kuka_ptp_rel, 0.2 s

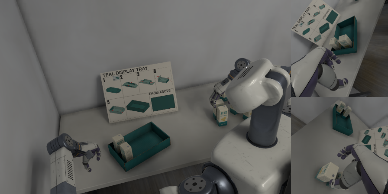R joints 74 81 -75 98 116 -65 -53, 486 -382 143, 0 1 -100, 45 89 1, 69, tips 15 5 125, 24 89 125, 7 89 125, -10 40 66, -21 39 59. L joints 74 66 -67 90 108 -70 -43, 557 332 172, 0 0 -100, -47 88 0, 30, tips 15 -15 125, 15 -78 125, 6 -44 74, -10 -40 66, -22 -39 60. Torso joints 639. Base. Camera -223 536 987, 70 -45 -56, -60 -80 -11

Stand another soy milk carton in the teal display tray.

R: PTP_REL {A1 -0.14, A2 0.15, A3 0.10, A4 -0.24, A5 0.18, A6 -0.16, A7 -0.40}
R: GRIP(69.3)
L: PTP_REL {A1 -0.01, A2 -0.07, A3 -0.01, A4 -0.13, A5 0.01, A6 -0.02, A7 -0.06}
L: GRIP(30.5)
